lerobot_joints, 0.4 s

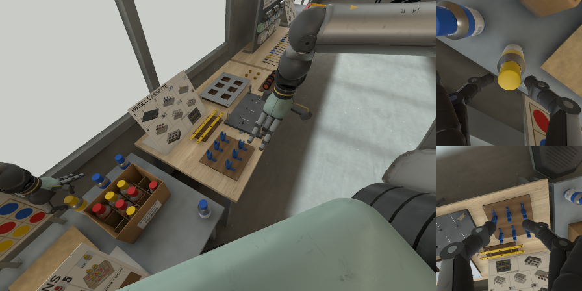R joints 134 60 -129 121 -80 18 25, 444 -337 375, 0 0 -100, -50 87 0, 37, tips 0 -28 145, 23 102 129, 0 26 147, -23 100 132. L joints 92 59 -121 79 -56 6 93, 550 468 148, 7 -3 -100, -94 33 -8, 43, tips 0 31 145, 23 -100 131, 0 -29 147, -23 -99 132. Torso joints 864. Base. Camera 126 -25 804, 57 -21 -79, -34 -94 0
{"right_j1.pos": 134.1, "right_j2.pos": 60.0, "right_j3.pos": -129.2, "right_j4.pos": 120.6, "right_j5.pos": -79.7, "right_j6.pos": 17.7, "right_j7.pos": 24.9, "right_grip.pos": 29, "right_thumb_x.pos": 0.0, "right_thumb_y.pos": -28.4, "right_thumb_z.pos": 145.1, "right_index_x.pos": 23.0, "right_index_y.pos": 102.3, "right_index_z.pos": 129.2, "right_middle_x.pos": 0.0, "right_middle_y.pos": 26.1, "right_middle_z.pos": 146.5, "right_ring_x.pos": -23.0, "right_ring_y.pos": 99.9, "right_ring_z.pos": 131.6, "left_j1.pos": 91.9, "left_j2.pos": 58.7, "left_j3.pos": -120.9, "left_j4.pos": 79.1, "left_j5.pos": -56.4, "left_j6.pos": 6.3, "left_j7.pos": 92.7, "left_grip.pos": 34, "left_thumb_x.pos": 0.0, "left_thumb_y.pos": 31.4, "left_thumb_z.pos": 145.1, "left_index_x.pos": 23.0, "left_index_y.pos": -100.3, "left_index_z.pos": 131.2, "left_middle_x.pos": 0.0, "left_middle_y.pos": -29.4, "left_middle_z.pos": 146.5, "left_ring_x.pos": -23.0, "left_ring_y.pos": -99.0, "left_ring_z.pos": 132.4, "t1.pos": 864.4, "forward.pos": 0.0, "left.pos": 0.0, "turn_left.pos": 0.0}

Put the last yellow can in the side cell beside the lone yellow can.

{"right_j1.pos": 134.1, "right_j2.pos": 60.0, "right_j3.pos": -129.2, "right_j4.pos": 120.6, "right_j5.pos": -79.7, "right_j6.pos": 17.7, "right_j7.pos": 24.9, "right_grip.pos": 29, "right_thumb_x.pos": 0.0, "right_thumb_y.pos": -28.1, "right_thumb_z.pos": 145.1, "right_index_x.pos": 23.0, "right_index_y.pos": 102.7, "right_index_z.pos": 128.7, "right_middle_x.pos": 0.0, "right_middle_y.pos": 26.5, "right_middle_z.pos": 146.4, "right_ring_x.pos": -23.0, "right_ring_y.pos": 103.3, "right_ring_z.pos": 128.2, "left_j1.pos": 91.0, "left_j2.pos": 58.5, "left_j3.pos": -120.9, "left_j4.pos": 78.7, "left_j5.pos": -55.6, "left_j6.pos": 6.1, "left_j7.pos": 92.6, "left_grip.pos": 34, "left_thumb_x.pos": 0.0, "left_thumb_y.pos": 30.4, "left_thumb_z.pos": 145.1, "left_index_x.pos": 23.0, "left_index_y.pos": -103.7, "left_index_z.pos": 127.9, "left_middle_x.pos": 0.0, "left_middle_y.pos": -28.7, "left_middle_z.pos": 146.6, "left_ring_x.pos": -23.0, "left_ring_y.pos": -103.2, "left_ring_z.pos": 127.9, "t1.pos": 864.5, "forward.pos": 0.1, "left.pos": 0.0, "turn_left.pos": 0.0}
